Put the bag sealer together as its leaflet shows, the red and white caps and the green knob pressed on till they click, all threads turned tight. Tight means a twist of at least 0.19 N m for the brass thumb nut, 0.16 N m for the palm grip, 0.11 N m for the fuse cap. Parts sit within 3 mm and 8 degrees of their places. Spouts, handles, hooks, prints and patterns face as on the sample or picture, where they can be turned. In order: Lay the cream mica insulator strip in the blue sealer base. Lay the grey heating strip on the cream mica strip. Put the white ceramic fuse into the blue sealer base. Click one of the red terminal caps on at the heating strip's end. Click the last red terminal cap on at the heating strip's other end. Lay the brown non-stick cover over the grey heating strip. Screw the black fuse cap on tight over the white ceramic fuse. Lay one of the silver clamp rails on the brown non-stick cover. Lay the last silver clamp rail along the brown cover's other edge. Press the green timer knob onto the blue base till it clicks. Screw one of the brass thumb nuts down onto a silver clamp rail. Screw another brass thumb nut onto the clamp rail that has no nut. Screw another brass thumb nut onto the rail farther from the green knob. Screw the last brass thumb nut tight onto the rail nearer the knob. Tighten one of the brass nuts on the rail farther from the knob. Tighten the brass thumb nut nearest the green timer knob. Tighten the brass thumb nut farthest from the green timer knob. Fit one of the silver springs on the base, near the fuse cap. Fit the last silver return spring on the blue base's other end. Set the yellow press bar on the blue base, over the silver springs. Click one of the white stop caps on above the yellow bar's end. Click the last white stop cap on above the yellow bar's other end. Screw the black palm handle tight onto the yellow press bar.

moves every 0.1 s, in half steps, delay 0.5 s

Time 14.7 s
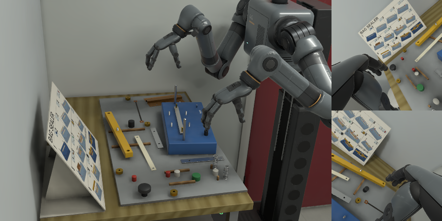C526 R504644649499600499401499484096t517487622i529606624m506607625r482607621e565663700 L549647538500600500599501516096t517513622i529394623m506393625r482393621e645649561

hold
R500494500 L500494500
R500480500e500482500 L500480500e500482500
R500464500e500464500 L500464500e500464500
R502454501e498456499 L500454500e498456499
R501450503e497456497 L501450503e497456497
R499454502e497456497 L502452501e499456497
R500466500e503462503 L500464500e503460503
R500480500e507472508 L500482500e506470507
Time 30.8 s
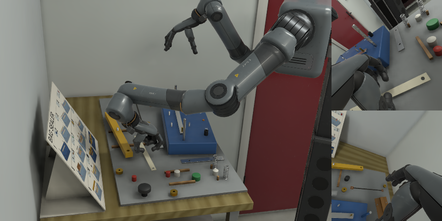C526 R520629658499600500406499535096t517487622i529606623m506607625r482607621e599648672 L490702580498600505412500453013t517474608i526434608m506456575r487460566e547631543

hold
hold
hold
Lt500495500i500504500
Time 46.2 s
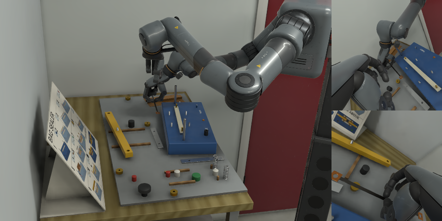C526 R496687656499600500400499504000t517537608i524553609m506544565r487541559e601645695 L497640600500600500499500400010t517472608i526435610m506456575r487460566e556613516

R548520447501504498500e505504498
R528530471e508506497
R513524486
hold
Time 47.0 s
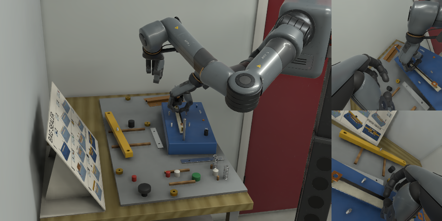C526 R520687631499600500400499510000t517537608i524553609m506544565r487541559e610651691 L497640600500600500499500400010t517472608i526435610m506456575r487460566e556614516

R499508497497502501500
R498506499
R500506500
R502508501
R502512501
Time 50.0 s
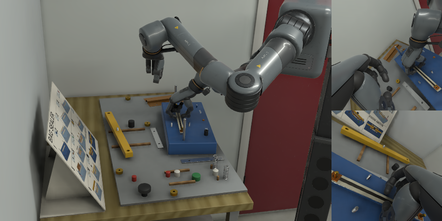C526 R519691630498600499401499511005t517530607i525561609m506544574r487540566e611652690 L497640600500600500499500400010t517472608i526435610m506456575r487460566e556614516

R506454593
R505464596
R506478599
R506498599501502498500
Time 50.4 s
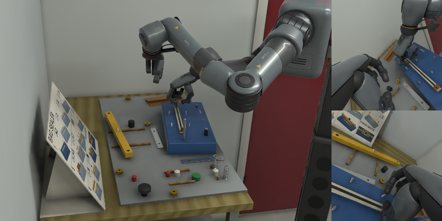C526 R520678640498600499401498511004t517532607i525561609m506544574r487540566e612650697 L497640600500600500499500400010t517472608i526435610m506456575r487460566e556613516

R505522596
R504550583
R503574565
R503592543502502501500e533502504
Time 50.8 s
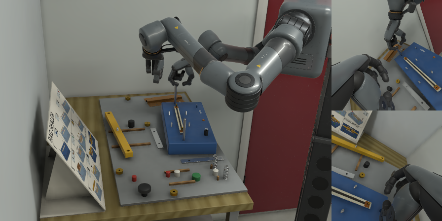C526 R521668660499600499401499511004t517532607i525561609m506544574r487540566e618647708 L497640600500600500499500400010t517472608i526435610m506456575r487460566e556613516

R502596525
R503582512
R501560503
R500532500
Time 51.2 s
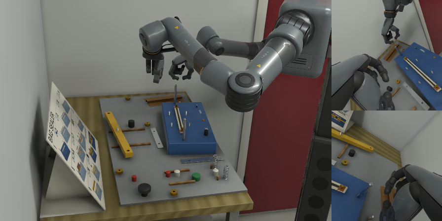C526 R522672681500600499401500512004t517532607i525561609m506544574r487540566e627644716 L497640600500600500499500400010t517472608i526435610m506456575r487460566e556613516

R500510500
hold
hold
R500512500
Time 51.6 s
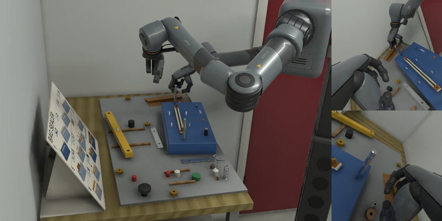C526 R523692688500600500401500513004t517532607i525561609m506544574r487540566e633646715 L497640600500600500499500400010t517472608i526435610m506456575r487460566e556613516

R501526498
R501532498
R500528500
R500520500
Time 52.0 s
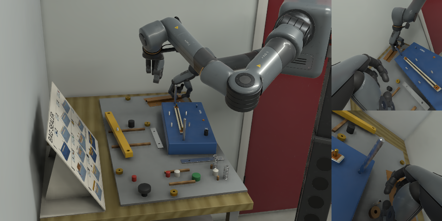C526 R523696688499600500401499513004t517532607i525561609m506544574r487540566e633646714 L497640600500600500499500400010t517472608i526435610m506456575r487460566e556613516

R500512500
R500506500
hold
hold
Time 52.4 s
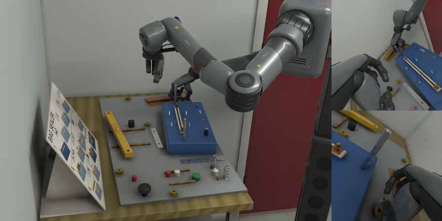C526 R523701688499600500401499513004t517532607i525561609m506544574r487540566e634647713 L497640600500600500499500400010t517472608i526435610m506456575r487460566e556613516

Rt500502500i500497500
Rt500504500i499495500
Rt500504500
Rt500504500i499495500
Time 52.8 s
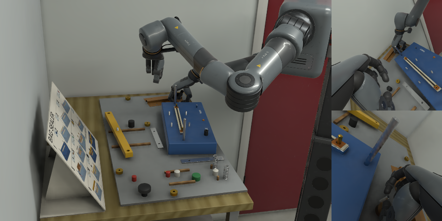C526 R523704688499600500401499513004t517532607i525561609m506544574r487540566e633648712 L497640600500600500499500400010t517472608i526435610m506456575r487460566e556613516

Rt500503500i499495500
Rt500499500i500497500
Rt501500499i500498498m500500499
Rt501501498i500499498m500500497r500500498
Rt501504498i500498498r500500497
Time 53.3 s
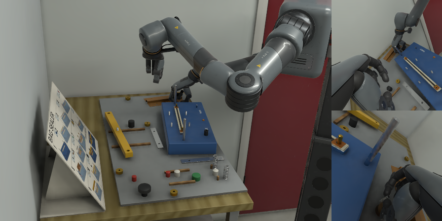C526 R523704688499600500401499513000t517535607i525556609m506544574r487540566e634648712 L497640600500600500499500400010t517472608i526435610m506456575r487460566e556613516

Rt500504499i500498499m500500497
Rm500500497r500500497
Rt500502500r500501498
Ri500497499
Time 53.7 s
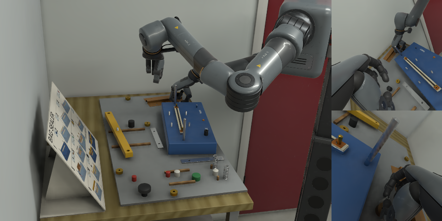C526 R523704688499600500401499513000t517535608i525554609m506544574r487540566e634648712 L497640600500600500499500400010t517472608i526435610m506456575r487460566e556613516

hold
R500496500
R500482500
R501462498
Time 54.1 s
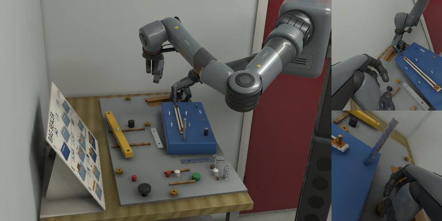C526 R523704688499600500401499513000t517537607i525554609m506544570r487540563e634648712 L497640600500600500499500400010t517472608i526435610m506456575r487460566e556613516

R502434495498502499500
R503412488e491486520
R506402476
R508404462
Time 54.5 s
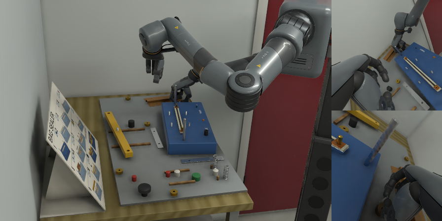C526 R523703688499600500401499513000t517536607i525554609m506544569r487541562e634648712 L497640600500600500499500400010t517472608i526435610m506456575r487460566e556613516

R515414443
R517424429
R521444415501502498500
R523462405
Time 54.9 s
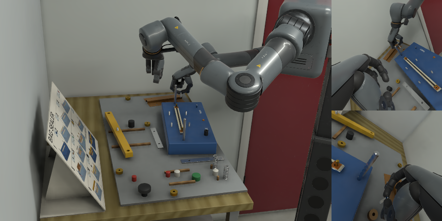C526 R523687686499600499401499514000t517536607i525554609m506544569r487541562e633646715 L497640600500600500499500400010t517472608i526435610m506456575r487460566e556613516

R526480400500502500500
R527492398e470516455
R527504398500502500500e471514454
R527512398
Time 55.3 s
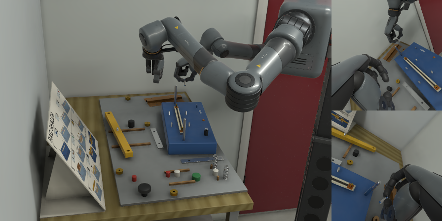C526 R527669673499600499401499514000t517536607i525554609m506544569r487541562e628646714 L497640600500600500499500400010t517472608i526435610m506456575r487460566e556614516

R527520398
R526528400
R525532402498502499500
R524536403
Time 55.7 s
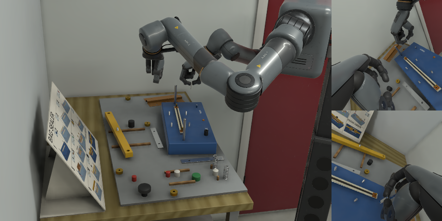C526 R532665650499600499401499516000t517536607i525554609m506544569r487541562e621650704 L497640600500600500499500400010t517472608i526435610m506456575r487460566e556614516

R525540406500502500500e487506446
R523544410
R520540428
R514534449
